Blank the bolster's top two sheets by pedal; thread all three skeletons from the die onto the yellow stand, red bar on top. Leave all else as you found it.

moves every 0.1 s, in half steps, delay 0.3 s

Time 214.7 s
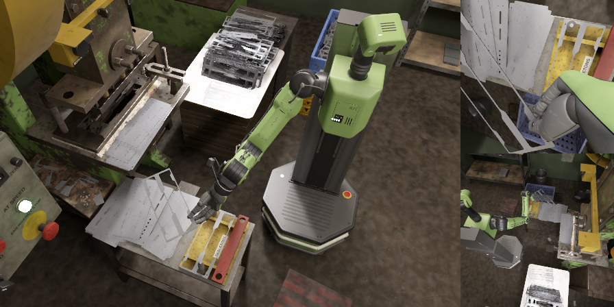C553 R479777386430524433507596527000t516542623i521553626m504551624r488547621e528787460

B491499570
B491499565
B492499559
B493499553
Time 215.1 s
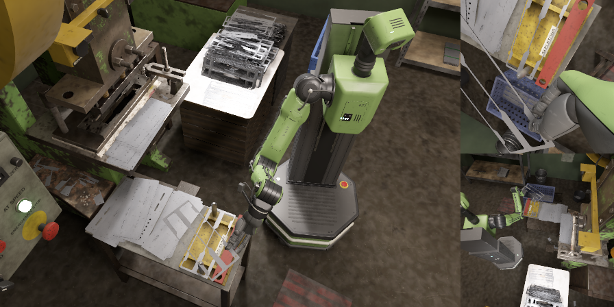C553 R507777364445524420501596528000t516542624i521553626m504551624r488547621e538787449

B494499547
B495500540
R498500502 B496500533
B497500526
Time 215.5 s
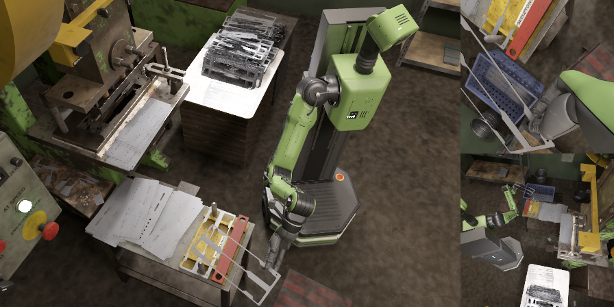C553 R536777350461524411496596528000t516542624i521553626m504551624r488547621e550787438

B498500518
R498498502t497526487m500497499r501498499 B499500510
hold
hold
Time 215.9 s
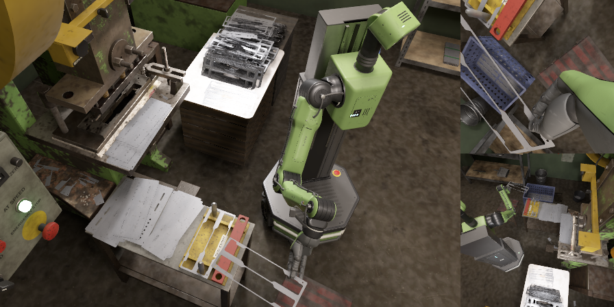C553 R552778344470524408493596527000t516542624i521553626m504551624r488547621e558787434

R500500500500500500500
hold
hold
hold
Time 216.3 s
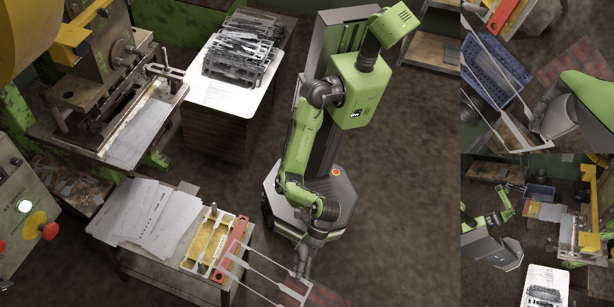C553 R555777343472524407492596527000t515542624i521553626m504551624r488547621e559787433

hold
hold
hold
hold
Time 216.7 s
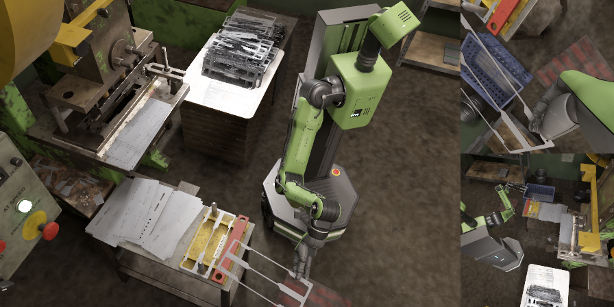C553 R555777343472524407492596527000t515542624i521553626m504551624r488547621e559787433

hold
hold
R482510501502510498500
R462522500505520495500
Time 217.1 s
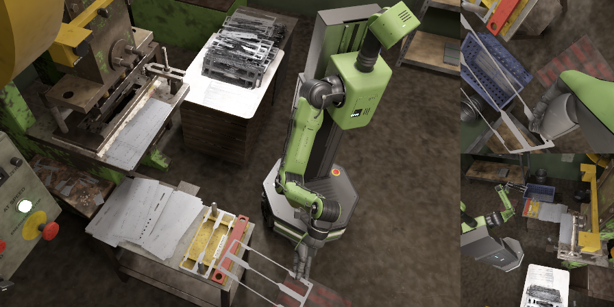C553 R555777343472524407492596527000t515542624i521553626m504551624r488547621e559787433

R445530499507528493500
R439530502507532493500
R436530507505534493500
R435530511505536493500
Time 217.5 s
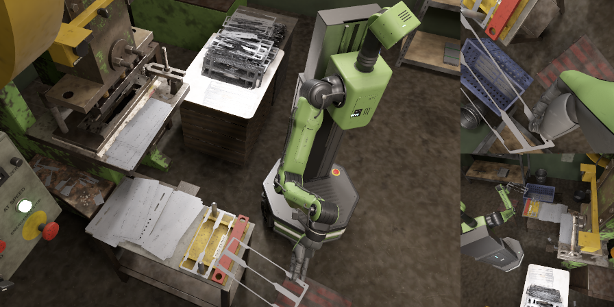C553 R551780343466526410496596529000t515542624i521553626m504551624r488547621e558786433

R435530513505536495500
R435528515505536495500
R436526518505536495500
R436524519505536497500
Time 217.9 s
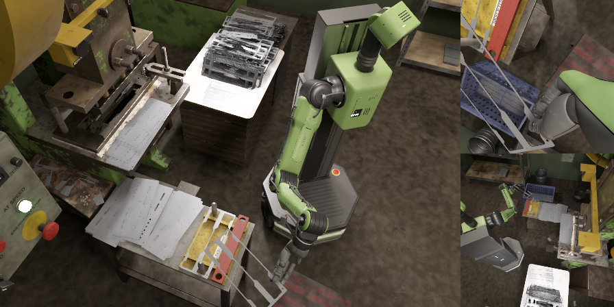C553 R537787345446533423509594533000t515542624i521553626m504551624r488547621e553783432

R437524524502536498500
R437522526502536498500
R438520528502538498500
R440518530502538498500
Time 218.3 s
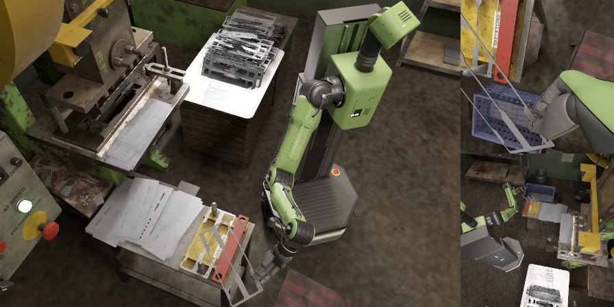C553 R522793349428537441522592532000t515542624i521553626m504551624r488547621e548780431

R444518533502536500500
R443516535500536502500
R445514537500536502500
R447512538502536502500
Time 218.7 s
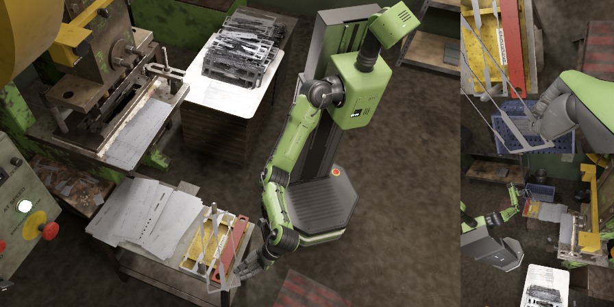C553 R508798355416539463531591526000t515542624i521553626m504551624r488547621e544777431

R451510538502534502500
R455510537500532502500
R462508534500528502500
R469504529500524502500
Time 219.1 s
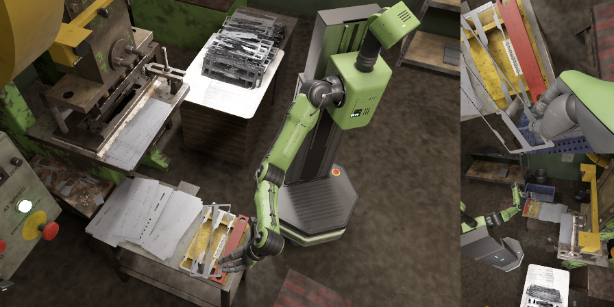C553 R495802365408538490537592515000t515542624i521553626m504551624r488547621e538773432

R483502517500514502500
hold
R500500502502500500500
hold
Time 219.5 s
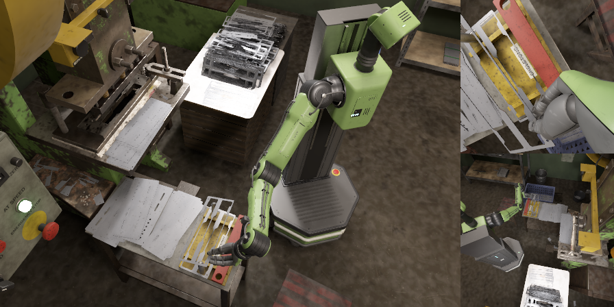C553 R487803373407537509538592507000t515542624i521553626m504551624r488547621e536771432

hold
hold
hold
hold
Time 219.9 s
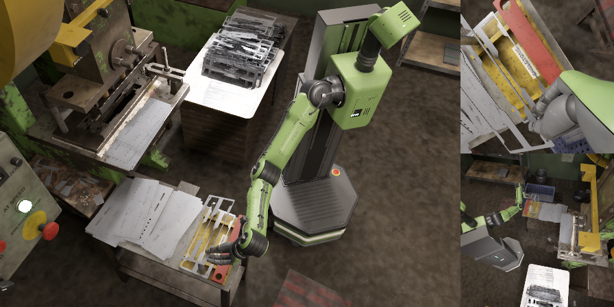C553 R487803373408537509538592508000t515542624i521553626m504551624r488547621e536771432

hold
Rt496525487i498477488r500499499
hold
hold
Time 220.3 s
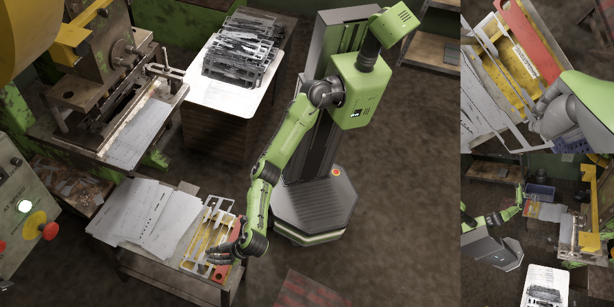C553 R487803373407537509538592508000t515542624i521553626m504551624r488547621e536771432

hold
R502510500
R502520500500500502500
R502528500
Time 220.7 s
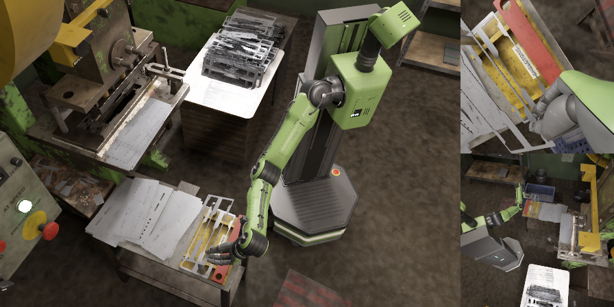C553 R487803373407537509538592508000t515542624i520552626m504551624r488547621e536771432

R500530500500500500500
R500530500
R500530500
R502530500500500498500
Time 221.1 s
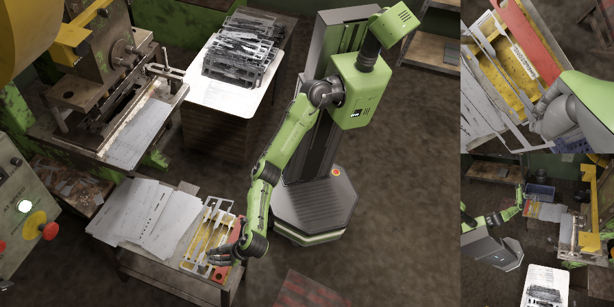C553 R487807373407537509537593507000t515542624i520552626m504551624r488547621e536772433

R500530500
R500532500
R500532500498498500500
R502520500
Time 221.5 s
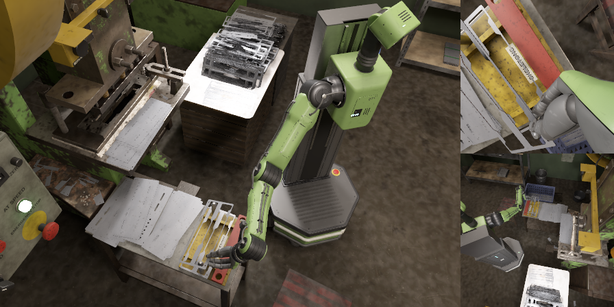C553 R487814373408538509538592507000t514542624i520552626m504551624r488547621e537774433

R502506500500500500500
hold
hold
hold
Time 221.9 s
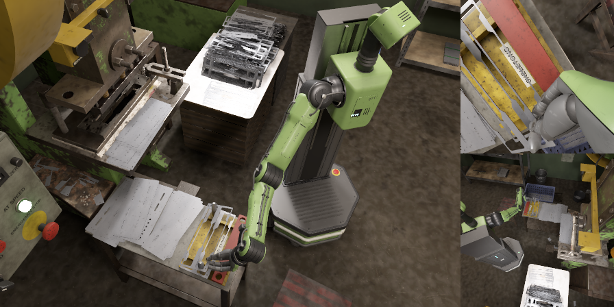C553 R487820373408538508539592506000t514542624i520552626m504551624r488547621e538775433

hold
R506494501t498516493i499486494m500498499r500499500
R514490500t500503499i500497499m500499500r500499500
R516488499t500499500i501501500m500501500r500501500
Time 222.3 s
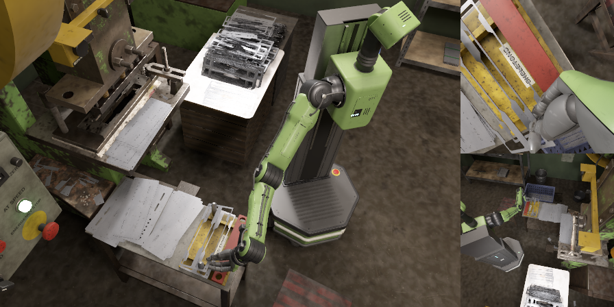C553 R487820373408538508539592506000t514542624i520552626m504551624r488547621e539775433

R516486499t500498500i501502500m500503500r500503500
R518480499t499497500i500503500m500504500r500505500
R521474497500498500500t500494500i500507499m500507500r500510500
R527466495500496500500t500485500i500513499m500515501r500520501
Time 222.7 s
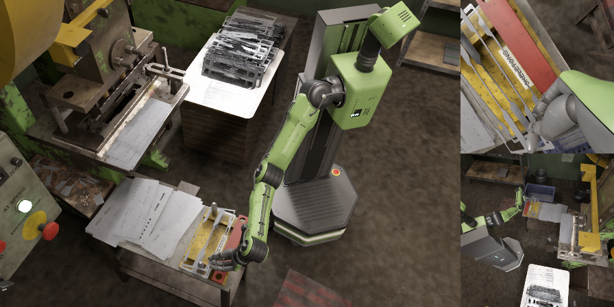C553 R489819373408538508539592506000t515540624i520554626m504551624r488547621e539775433

R536462492500490500500t500478500i500515499m500520501r500522501
R545464487498482500500t500474500i500521500m500521501r500522501
R552470482498476500500t500478500i501523500m500521500r500522500
R556476481498470500500m500516500r500516500
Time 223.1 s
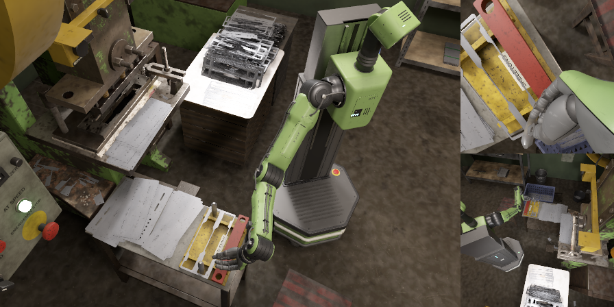C553 R494813372408538506539592507013t515533624i520562625m504560624r488559621e539776433

R558478481496466501500r500510499
R559480486496464501500
R561480488496466501500
R561480490496466501500
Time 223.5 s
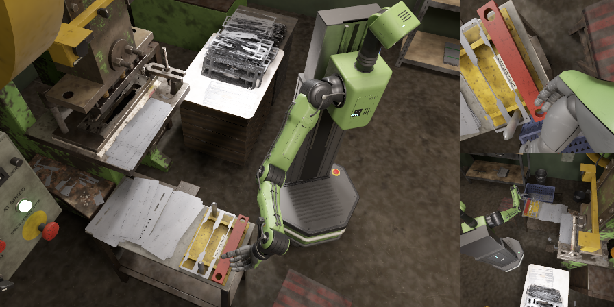C553 R506806367409538486537592513069t515504624i521589625m504588625r488588622e542781436

R562480494496466501500
R563480499495466503500
R562478503493466503500
R564476505493466503500
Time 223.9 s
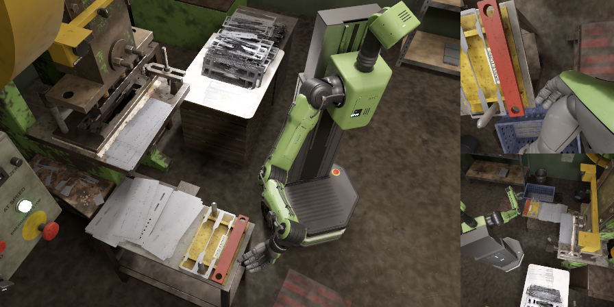C553 R518802363414537465532593518072t515503624i521590625m504590625r488590621e544785439

R561474508493466503500
R557476512493468503500
R550478515495472503500
R542480513495478503500
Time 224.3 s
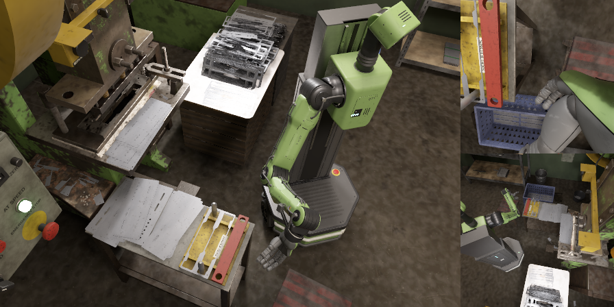C553 R534796363428533439524594522072t515503624i521590625m504590625r488591621e548791444

R533486512496484501500
R517492505498492502500
hold
R500500500500500500500
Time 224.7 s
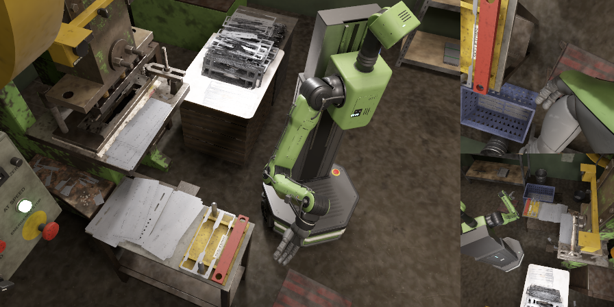C553 R544792365439529426518596522072t515503624i521590625m504590625r488591621e550794447

hold
hold
hold
B500500498
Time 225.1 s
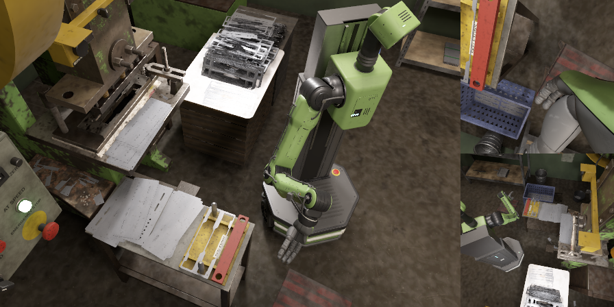C553 R546791366442528424517596522072t515503624i521590625m504590625r488591621e550794448

B501500492
B502500483
B504500474
B505500467
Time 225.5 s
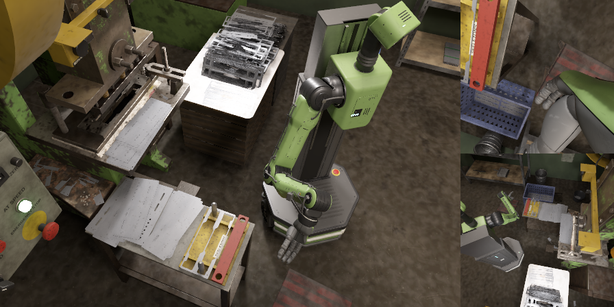C553 R546791366442528424517596522072t515503624i521590625m504590625r488591621e550794448

R500500500 B505500460
B506500453
B507500447
R498500502 B508500441
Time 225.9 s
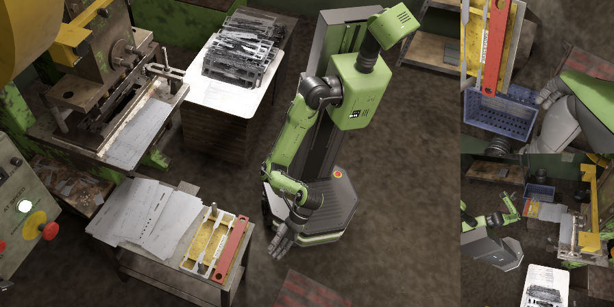C553 R536791370436528428519596521072t515503624i521590625m504590625r488591621e546794451

B509499435
B510499430
B510499427
R500500500500500500500 B510499424
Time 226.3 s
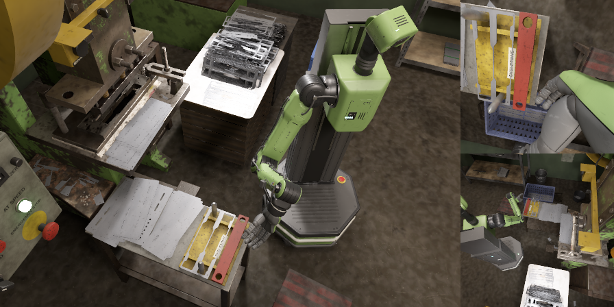C553 R515791382426528439522596517072t515503624i521590625m504590625r488591621e537794461

B510499420
B511499418
B511499417
B512499417
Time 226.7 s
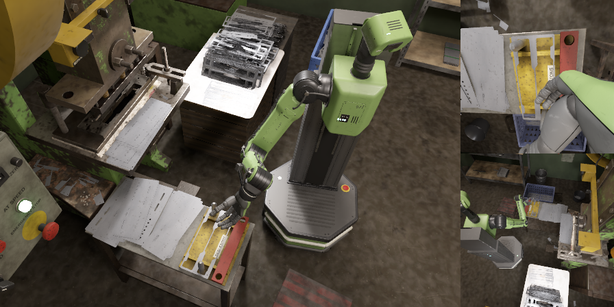C553 R489791403414528457525596512072t515503624i521590625m504590625r488591621e527794475

B511499417
B511499418
B511499420
B511499423
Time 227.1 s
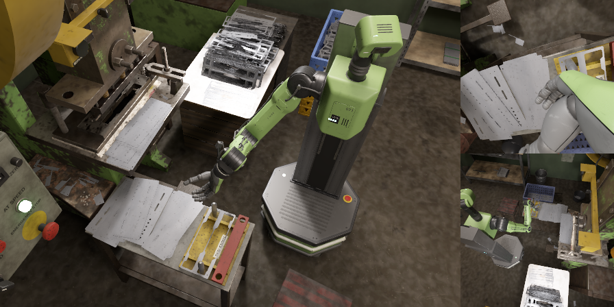C553 R465791434406528479527596506072t515503624i521590625m504590625r488591621e521794494

B510499426
B509499430
B508499435
B508499441
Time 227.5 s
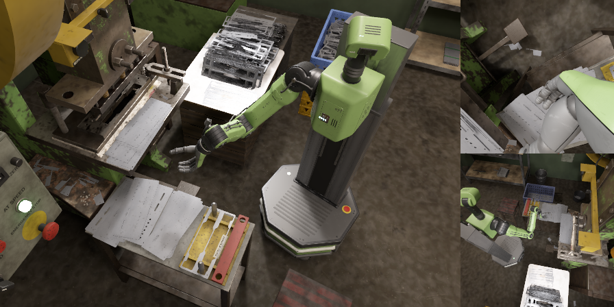C553 R449791473404528505528596498072t515503624i521590625m504590625r488591621e519794518

B507499446
B506499452
B506499459
R500498498 B505499466
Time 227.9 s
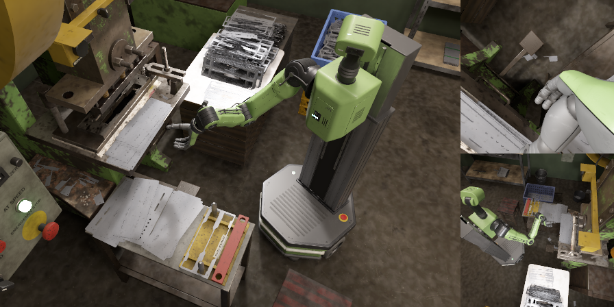C553 R445791502407528523527596493072t515503624i521590625m504590625r488591621e522794533

B503499475
B502500482
B501500489
R500500498
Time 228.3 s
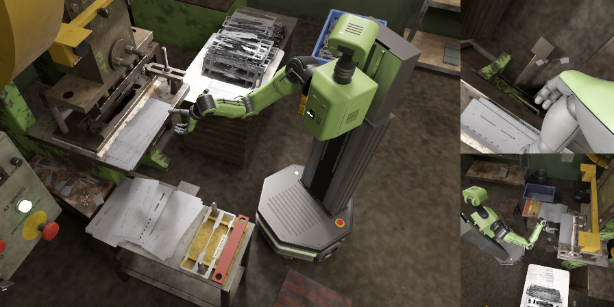C553 R445791519410528533526596490072t515503624i521590625m504590625r488591621e524794539

hold
hold
hold
R500500500500500500500
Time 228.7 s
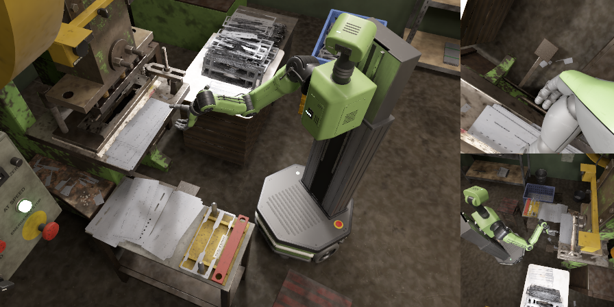C553 R445791524411528536526596489072t515503624i521590625m504590625r488591621e526794542

hold
R487512494498500498500
R468528486497500493500
R451542477496498487500
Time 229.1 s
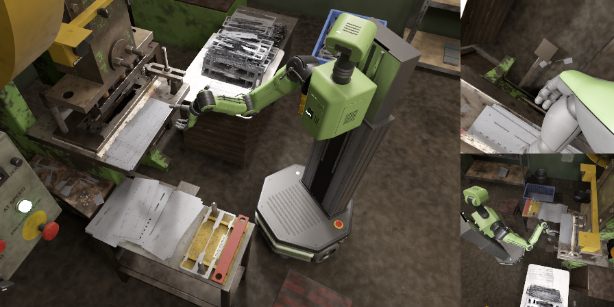C553 R446791524411528536526596489072t515503624i521590625m504590625r488591621e526794542

R442554470494498485500
R440554470494498485500
R440548473496498487500
R439532488497500491500
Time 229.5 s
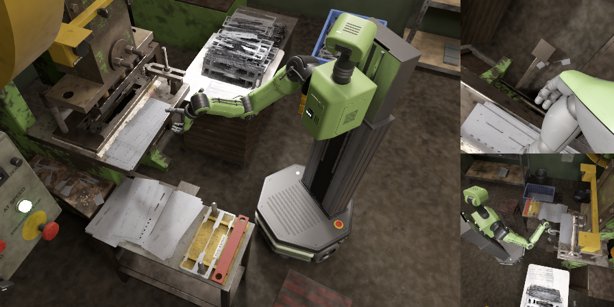C553 R438798521413535535532594487072t515503624i521590625m504590625r488591621e522793534

R440514506497506495500
R449508514498506498500
R461510514498504500500
R476518508
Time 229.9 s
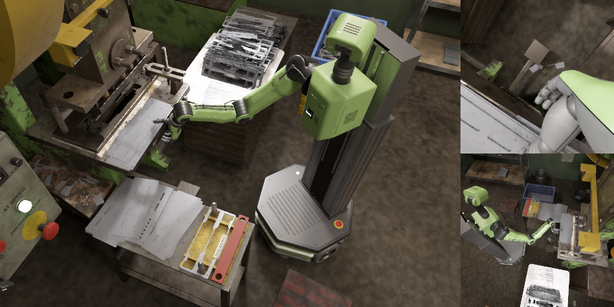C553 R425807518416543535540590484072t515503624i521590625m504590625r488591621e514787527

R491526503500500500500
R500534500500498498500
R500542500500498498500t501505501
R504542499t501509501
